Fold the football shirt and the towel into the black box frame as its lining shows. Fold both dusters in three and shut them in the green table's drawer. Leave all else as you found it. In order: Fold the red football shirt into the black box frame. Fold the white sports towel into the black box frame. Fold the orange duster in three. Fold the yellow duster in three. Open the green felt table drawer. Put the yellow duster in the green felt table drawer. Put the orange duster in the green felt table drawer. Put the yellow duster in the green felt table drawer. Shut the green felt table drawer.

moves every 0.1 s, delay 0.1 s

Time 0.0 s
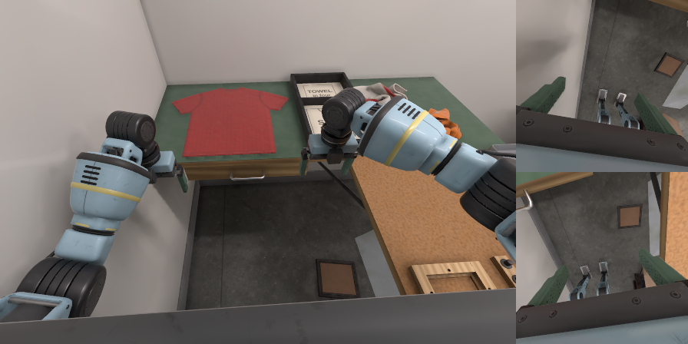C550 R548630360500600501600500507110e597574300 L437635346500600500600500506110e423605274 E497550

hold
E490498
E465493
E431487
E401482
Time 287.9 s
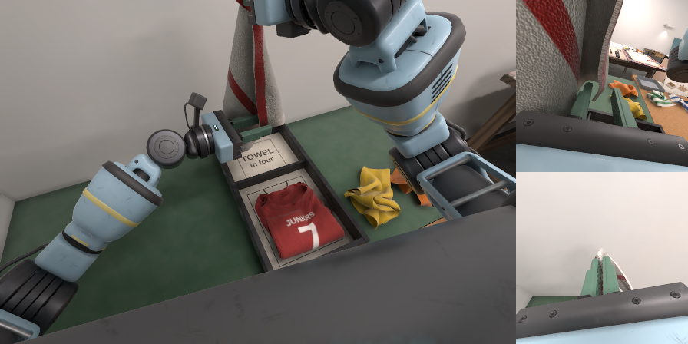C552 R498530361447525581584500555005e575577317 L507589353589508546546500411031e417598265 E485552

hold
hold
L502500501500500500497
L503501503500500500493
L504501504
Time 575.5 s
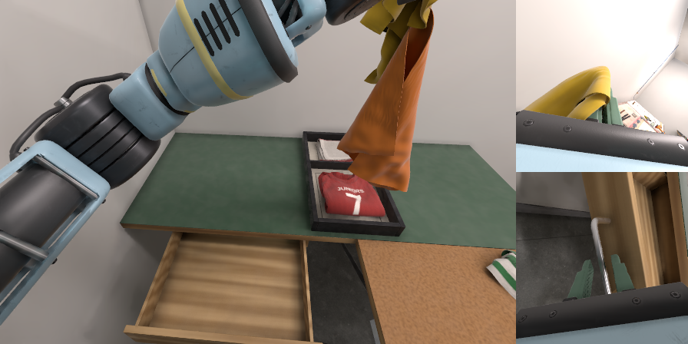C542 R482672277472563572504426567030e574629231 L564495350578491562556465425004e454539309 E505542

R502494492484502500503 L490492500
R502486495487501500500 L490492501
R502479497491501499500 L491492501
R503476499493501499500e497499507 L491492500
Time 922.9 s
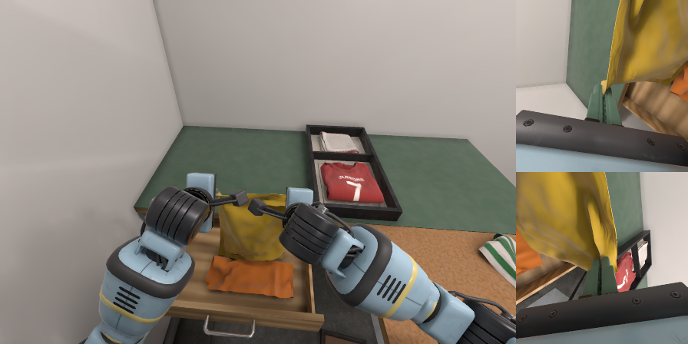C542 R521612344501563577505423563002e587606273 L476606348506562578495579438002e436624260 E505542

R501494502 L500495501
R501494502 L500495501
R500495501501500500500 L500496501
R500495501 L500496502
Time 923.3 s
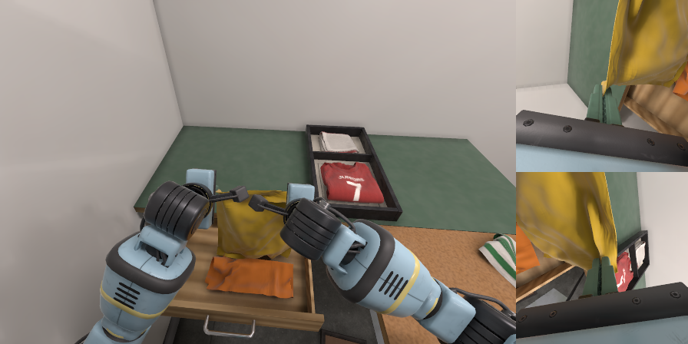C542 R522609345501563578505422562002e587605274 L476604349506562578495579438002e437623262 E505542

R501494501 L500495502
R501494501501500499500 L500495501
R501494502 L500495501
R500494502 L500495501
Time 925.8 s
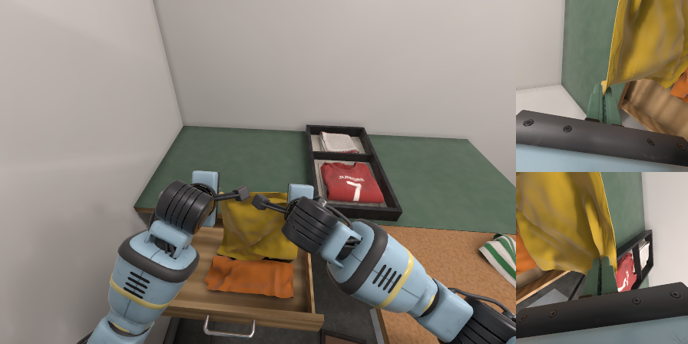C542 R523616351501565576505424565002e587605274 L476612355506565576494576435002e437623262 E505542

R501512511499500500500 L501512512499500500500
R501512511499500500500 L501512512499500500500
R501512512499500500500 L501512511498499500500
R501513512498500500500 L501512511
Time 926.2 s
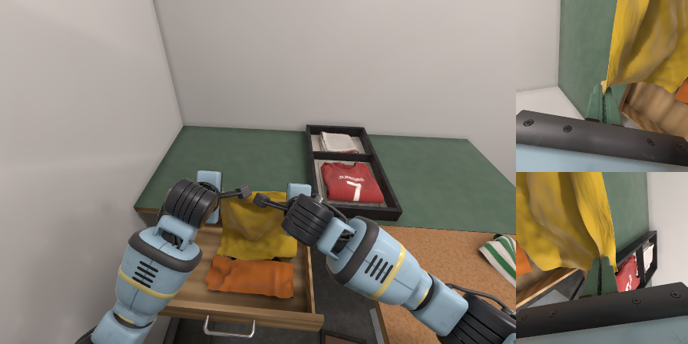C542 R523621355501566575505425566002e587604274 L476617359506566575494575434002e438622264 E505542

R501512511 L500512512499500500500
R501512511499500501500 L500512512
R501512511499500500500 L500512511499500500500
R501512512499500500500 L501512511498500500500
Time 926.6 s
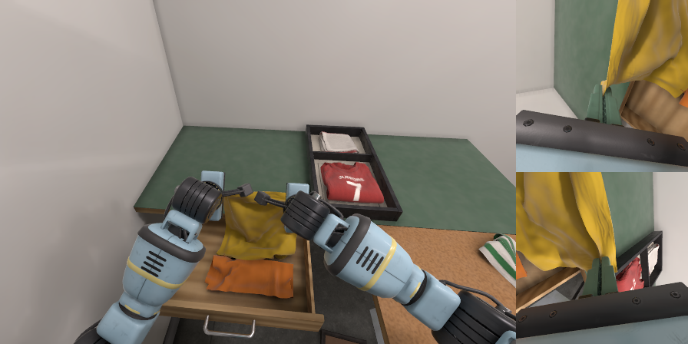C542 R524627361500568573505427568002e584604275 L477623365506568573495573432002e438621266 E505542

R501512512499500500500 L501512512
R501512510499500500500 L501511511499500500500
R500507506 L501507506
hold
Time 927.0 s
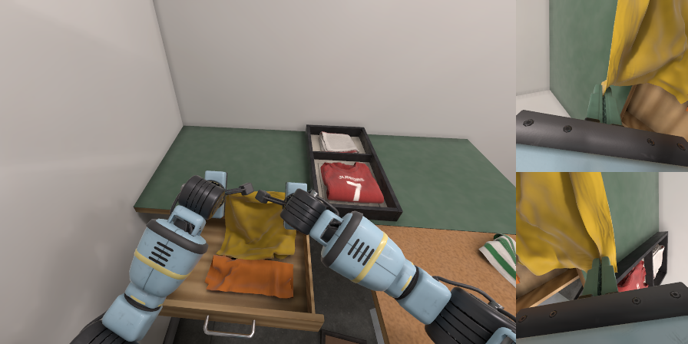C542 R524632366501569572505428569002e582604276 L477628369506570572494572431002e439620268 E505542

L500500500
hold
hold
hold
hold
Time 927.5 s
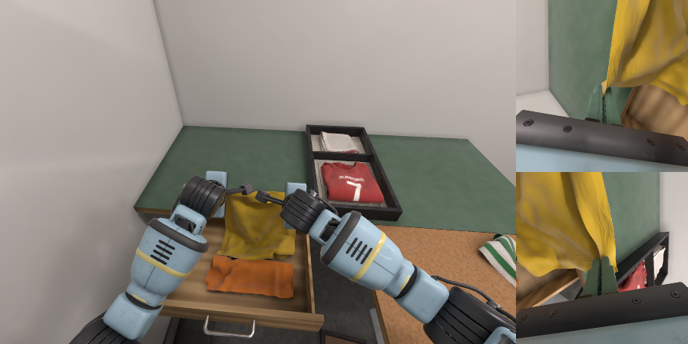C542 R524632366501569572505428569002e582604276 L477628370506569572494572431002e439620268 E505542

hold
R501496503 L500498503
R501492506 L501495506
R500490508 L501494508
R501490508 L501495508
R501490508 L501495507
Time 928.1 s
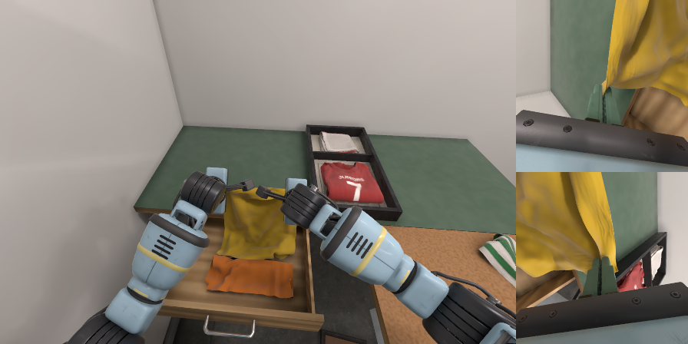C542 R524629368501569572505428569002e582602278 L477626372505570572494572431002e440618271 E505542

R501490508 L501495507
R501490508 L500495507
R501490507 L500495507
R501491507 L501495508
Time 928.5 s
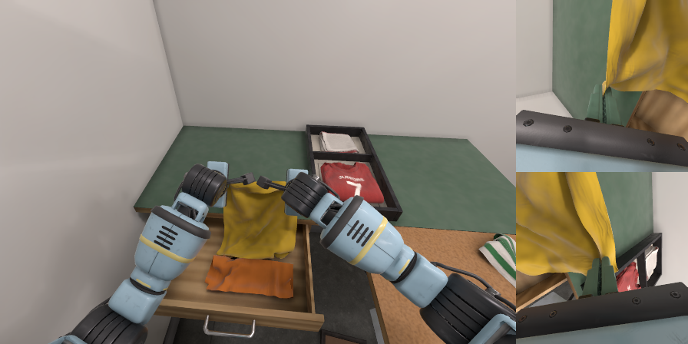C542 R525624372501569572505428569002e581599281 L478624375505569572494572431002e441616274 E505542

R501491507 L501496507
R501494505 L500497504
R501498501
L500500500
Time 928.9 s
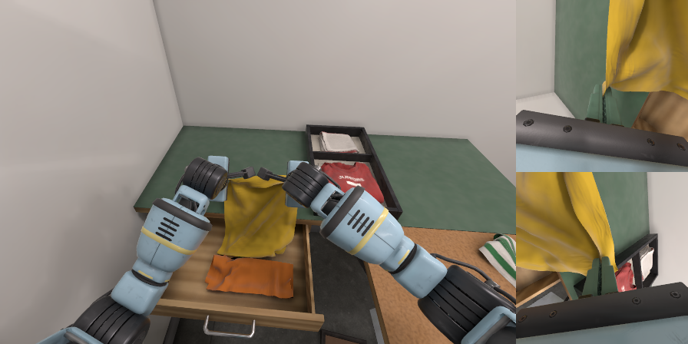C542 R525621374501569572505428569002e581598282 L478623378506570572494572431002e441615276 E505542

hold
R500500500
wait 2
R500505499 L500503499
R499509497 L500506497
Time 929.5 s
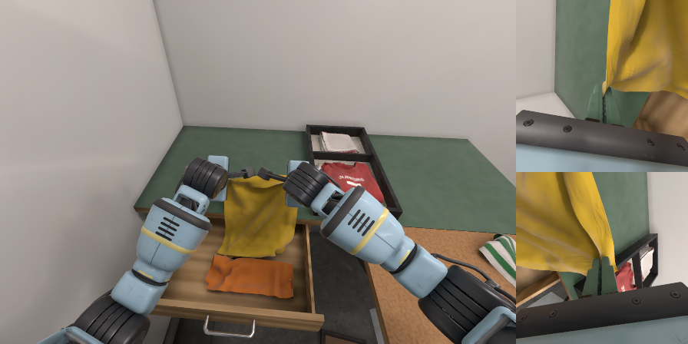C542 R525622374501569572505428569002e581598282 L478623378506569572494572431002e441615276 E505542

R499511496 L499507497
R500510497 L499506497
R500510498 L500507497
R500511497 L500507497
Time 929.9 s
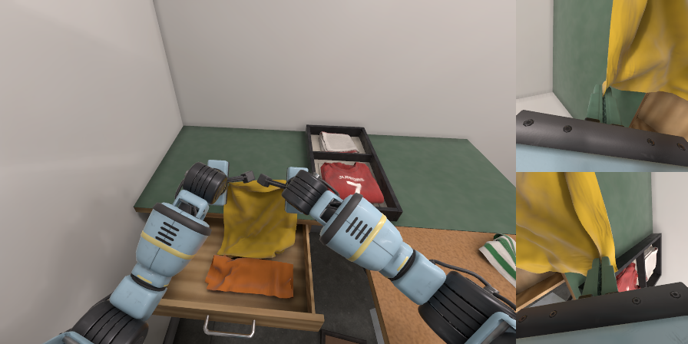C542 R525627373501569572505428569002e581600280 L478626376506569572494572431002e440616274 E505542

R500511497 L500506497
R500510497 L500506497
R500510497 L500507497
R500510497 L500506497
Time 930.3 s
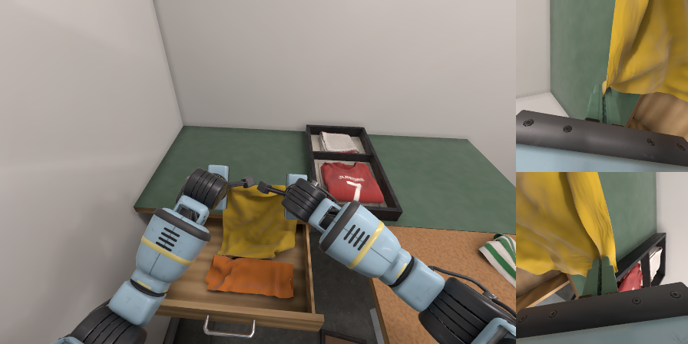C542 R525631371501569572505428569002e581602278 L478629375506569572494572431002e440617272 E505542

R500507498 L500504498
hold
hold
hold
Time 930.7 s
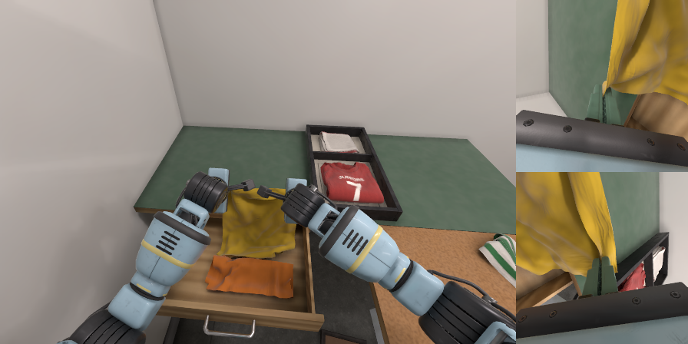C542 R525633371501569572505428569002e581603278 L478630374506569572494572431002e440618271 E505542

hold
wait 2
R500498500 L500498500
R500491498 L500491498501500500500
R500483496501500500500 L500483495
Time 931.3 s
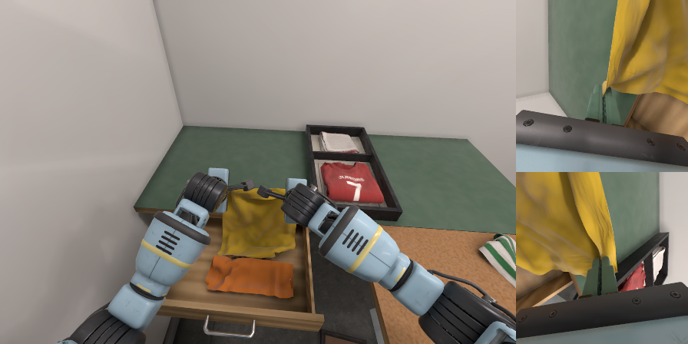C542 R525632370501569572505428569002e581602278 L478629374506569572494572431002e440618271 E505542

R500479494 L500480493502500500500
R499479494502500500500 L499480493
R499479494 L499480494501500500500
R500479494501500500500 L499479495502500500500e503499501
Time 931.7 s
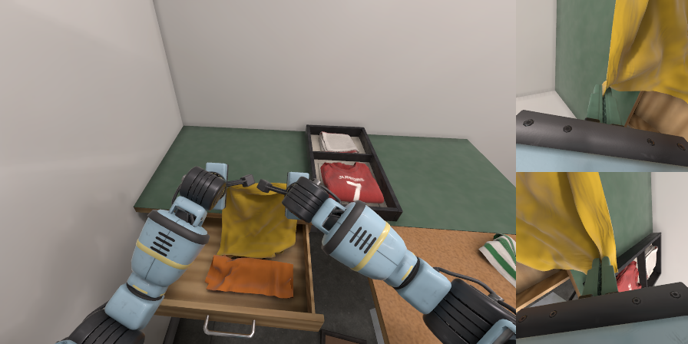C542 R525623368500567574505426567002e583601279 L478621371506568573494574433002e439618272 E505542

R500479494502500500500 L499480494
R500479494 L499481493502500499500
R499482490502500500500 L499482490
R498485486502500500500 L499485485502500500500
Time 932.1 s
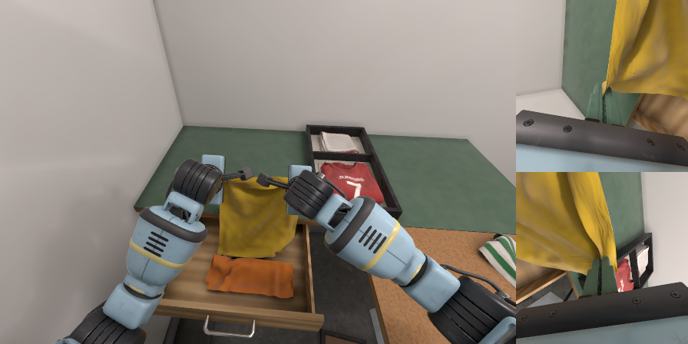C542 R525614365500566575505425566002e585600279 L477612369506565575495576435002e439618272 E505542

R498487483502500500500 L499487483502500500500
R499486483502500499500e506499499 L499487483503500500500
R499487483502500499500e506499499 L499487483
R499488484502501500500e504501498 L499488483502500500500
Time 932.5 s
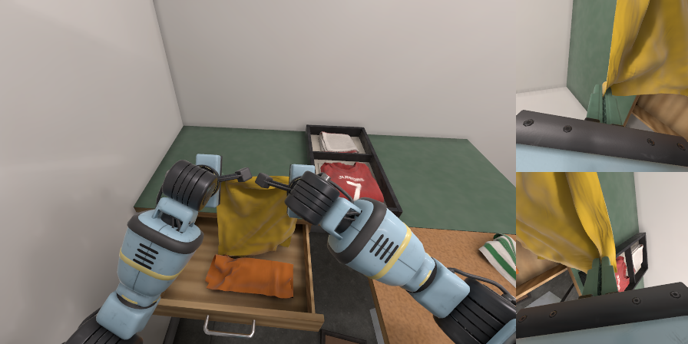C542 R524608358501563577505423563002e587600278 L477606361506563578495578437002e438619269 E505542

R498492484 L498491484
R498495484501500500500 L498495485
R498497485 L499496485
R499498485 L500496485
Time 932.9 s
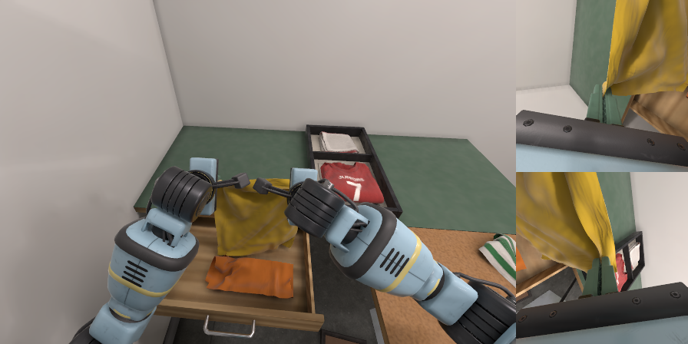C542 R524605351501562579505421562002e588601277 L476602354506562578495579439002e438621266 E505542

R499497485 L499496485
R499497486 L499497486
R499498491 L499498491
hold
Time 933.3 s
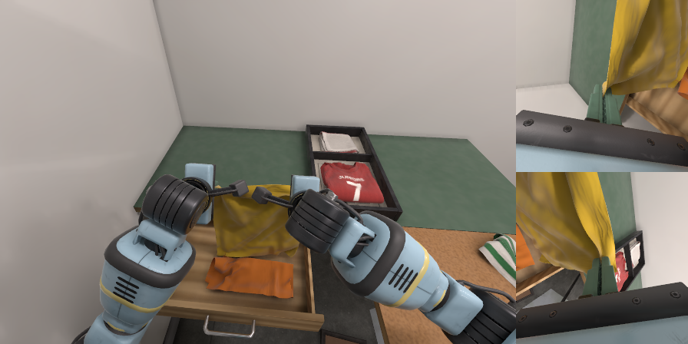C542 R523604344501562579505421562002e588602276 L476601348506562578495579439002e437622264 E505542

hold
hold
hold
hold
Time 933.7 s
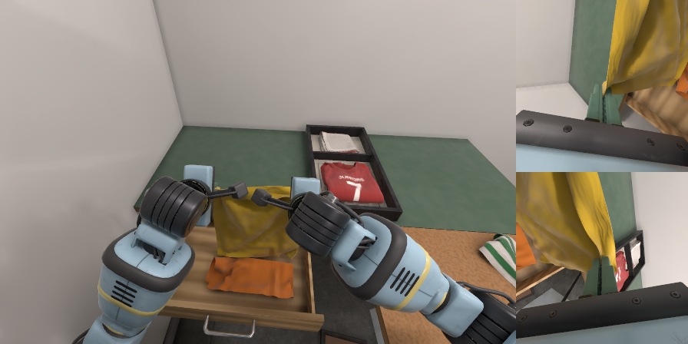C542 R523604344501562579505421562002e588602276 L476601348506562578495579438002e437622264 E505542

hold
hold
hold
hold
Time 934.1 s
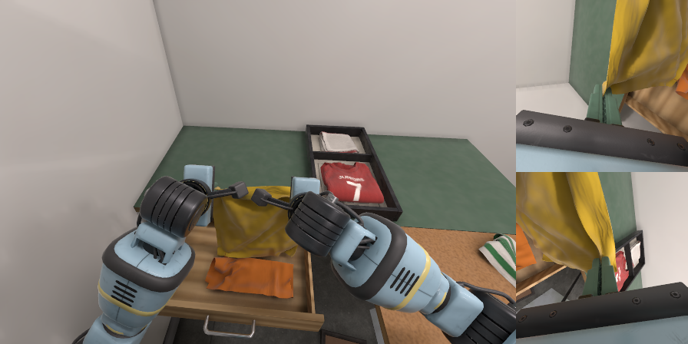C542 R523604344501562579505421562002e588602276 L476601348506562578495579438002e437622264 E505542

hold
hold
hold
hold
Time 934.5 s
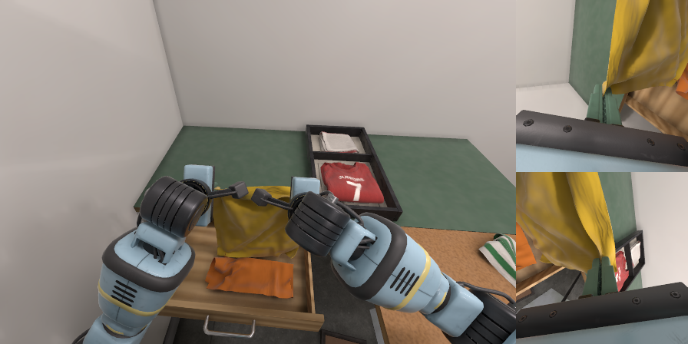C542 R523604344501562579505421562002e588602276 L476601348506562578495579438002e437622264 E505542

hold
hold
hold
R500504501 L500503501
R500508502 L500507503
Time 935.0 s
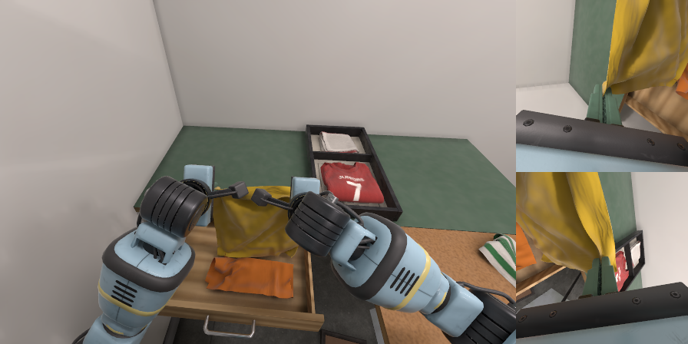C542 R523604344501562579505421562002e588602275 L476601348506562578495579439002e437622264 E505542

R500509502 L500509503
R501509503 L500508504
R501508506 L501506507
R501506510499500500500 L501504510499500500500
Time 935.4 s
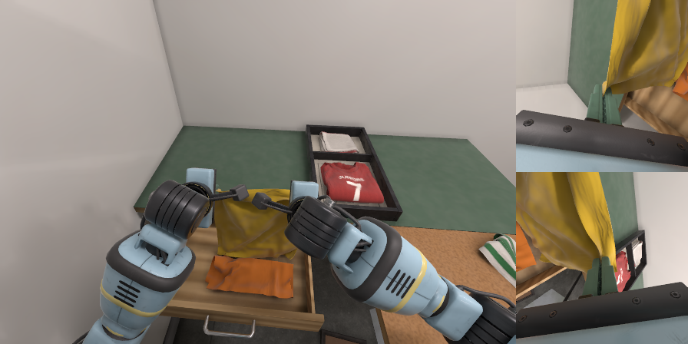C542 R523608346501562579505421562002e589603274 L476605350506562578495579438002e436622263 E505542

R501504512 L501503511
R501505512499500500500 L501504511499500500500
R501505511499500500500 L501504511499500500500
R501504511499500500500 L501503511499500500500
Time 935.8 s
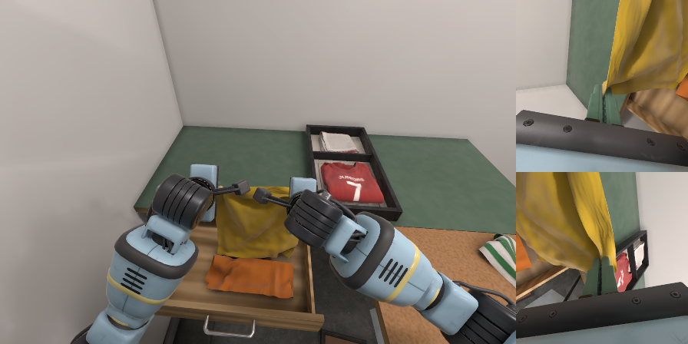C542 R524610351501563577505423563002e588603275 L476606355506563577495577437002e437621265 E505542

R501505512499500500500 L501504511499500500500
R501506512499500500500 L501504511499500500500
R501506511 L501506511499500500500e505498504
R501507511499500501500 L501508511499500500500
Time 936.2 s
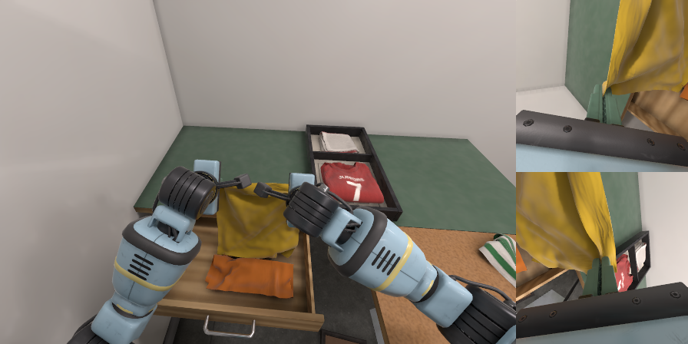C542 R524613356501564576505424564002e587602277 L477608360506565576495576436002e438620268 E505542

R501508510 L501509510499500500500
R501508510499500500500 L500508510
R500508510 L500508510499500500500
R501508510499500500500 L500508510
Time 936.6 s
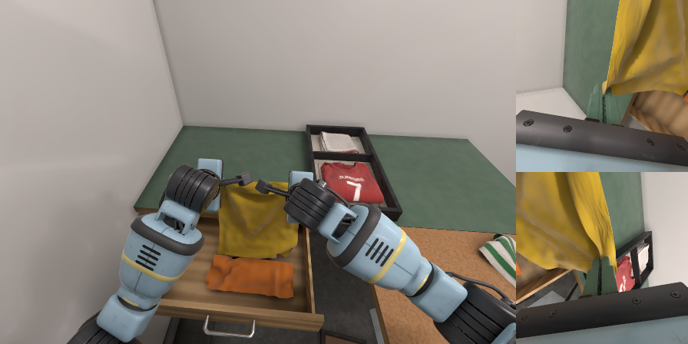C542 R524616361501566575506425566002e586601277 L477612364506566575494575434002e439619269 E505542

R501509510499500500500 L501509510499500500500
R501509510499500500500 L501509510
R501508510499500500500 L501508510499500500500
R501508510499500500500 L501508510498500500500
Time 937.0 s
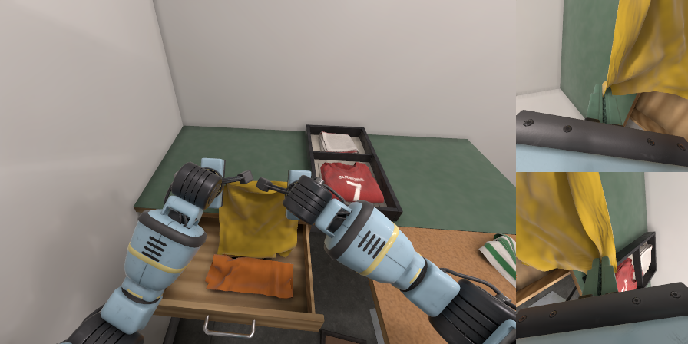C542 R525620365501567574506426567002e584601278 L477616369506567574494574433002e439618271 E505542

R501508510499500500500 L501509511
R501507510499500500500 L501508510
R500504506 L500505505
hold
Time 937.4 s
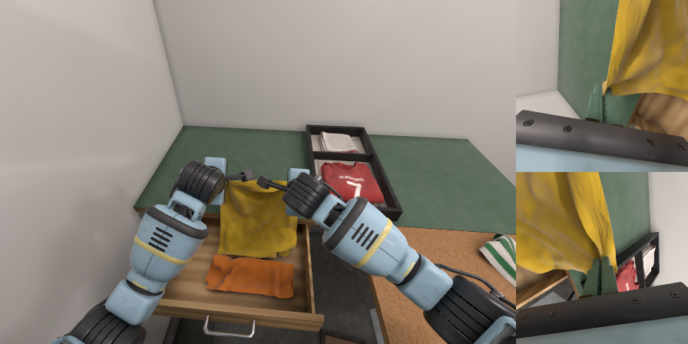C542 R525623369501568573506427568002e582600279 L477619373506568573494573432002e440617273 E505542

L500500500
hold
hold
hold
R500507503499500500500 L500507503499500500500
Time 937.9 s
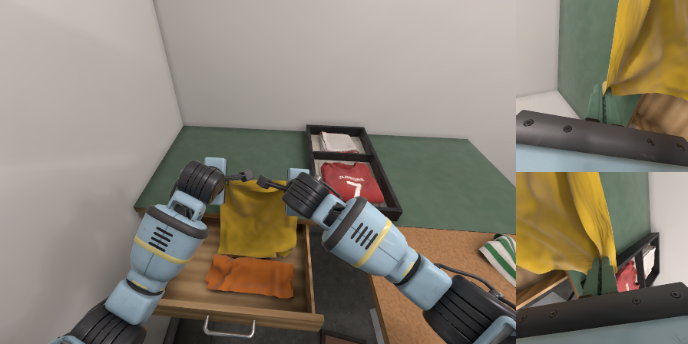C542 R525623369501568573506427568002e582600279 L477619373506568573494573432002e440617273 E505542

R501515507 L501515506
R501518508499500500500 L501518508499500500500
R500518506 L501518507499500500500
R500516502499500500500 L500516503499500500500
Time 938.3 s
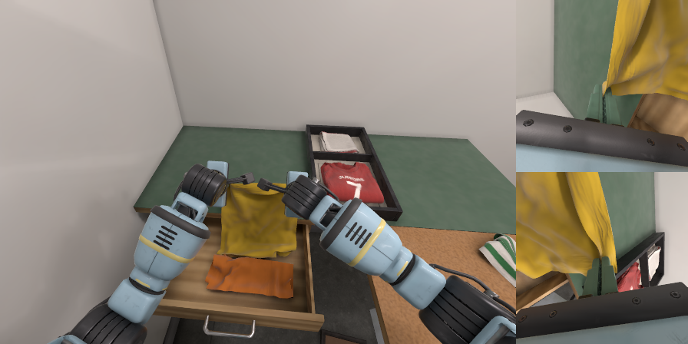C542 R525630372501569572506428569002e580601279 L478626376506569572494572431002e440617273 E505542

R500515498 L499515498498499500500
R500514497499500501500 L499514496
R500514495 L500514495499500500500
R500509490499500500500 L499509490
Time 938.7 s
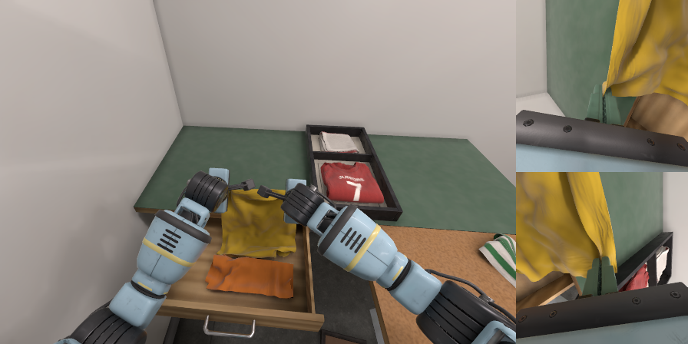C542 R525636371500570571506429570002e580603277 L478633374505571571494571430002e440618271 E505542

R499504485 L498504485
R498502483 L498502482
R498502483 L498503482
R499503484 L499504483e499507485
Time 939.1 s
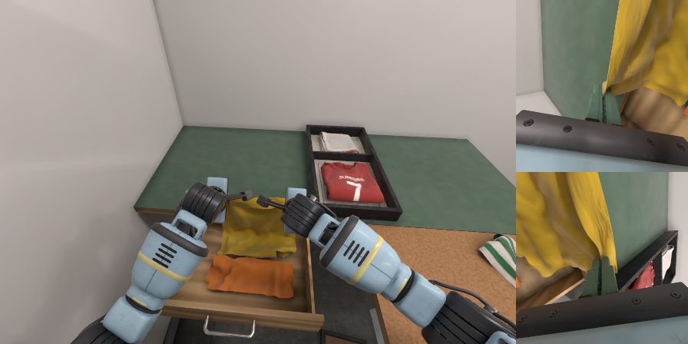C542 R524638364500571571506429571002e582606274 L477634367505571571494571430002e438621265 E505542

R499505485499500500500 L499505485499500500500e500506487
R499505486 L499504486
R499506486 L498505486
R498504487e505502495 L499505486
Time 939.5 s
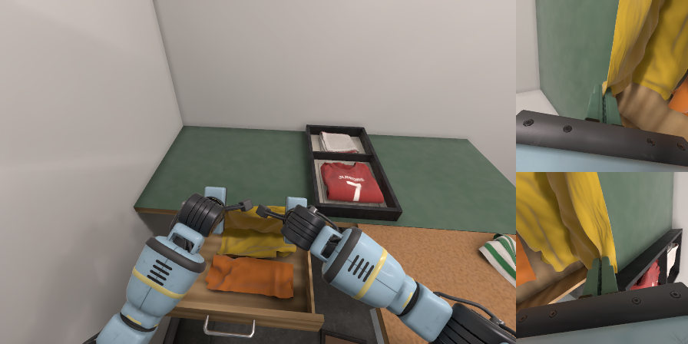C542 R524640358500571570506430571002e584608271 L476636361505571570494570429002e437624260 E505542

R498504487499500500500 L499505486499500500500
R499505487 L499505486
R499506486 L499506486
R499507487 L499507486499500500500
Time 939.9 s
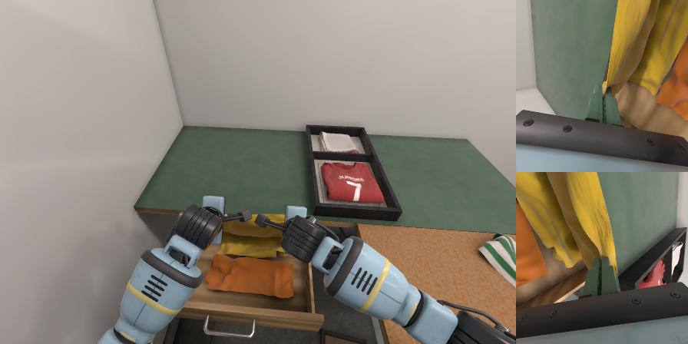C542 R524642352500572569506431572002e586610268 L476639355505572569494570428002e435626255 E505542

R499508488499500500500 L499508487
R499510489 L499510488499500500500
R499510489499500500500 L499510488499500500500
R499510488 L499510487
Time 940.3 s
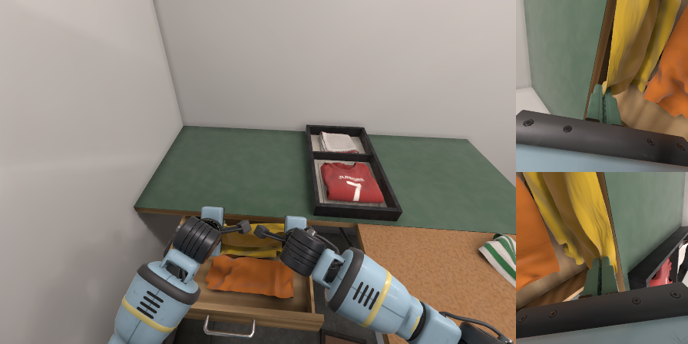C542 R523646347500573568506432573002e587612265 L476643349506573568494569427002e434627249 E505542

R499509488499500500500 L499510487499500500500
R499509488499500500500 L499510487
R499510488499500500500 L499510488499500500500
R499510488499500500500 L499510487
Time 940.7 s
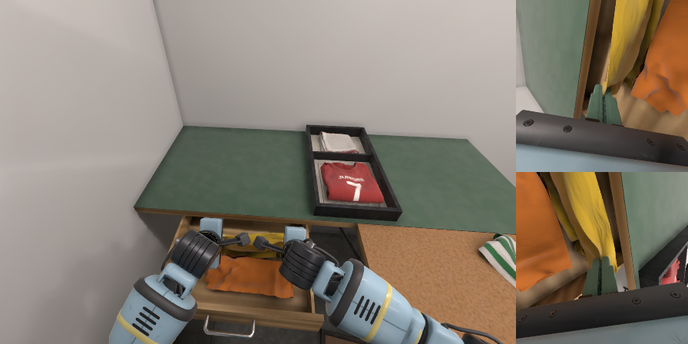C542 R523651341500574567506433574002e587614262 L475647344506574568494568427002e432628244 E505542

R499509489 L499509488499500500500
R499506493 L499506493
hold
hold
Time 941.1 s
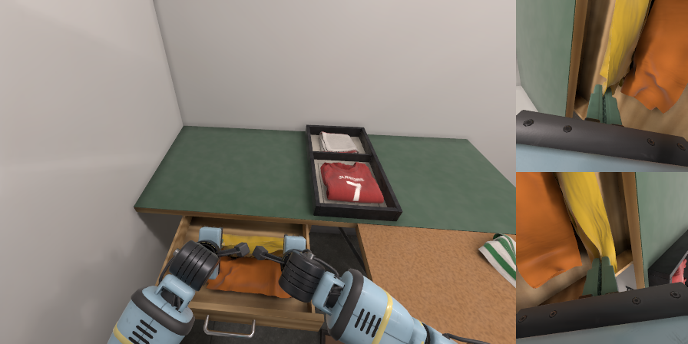C542 R523653338500574567506433574002e588615260 L475649340506574567494567426002e431629241 E505542

hold
hold
R500504499499500500500 L500504498499500500500
R500509497498500500500 L500508497498500500500
R500511496497500501500 L500510496497500501500
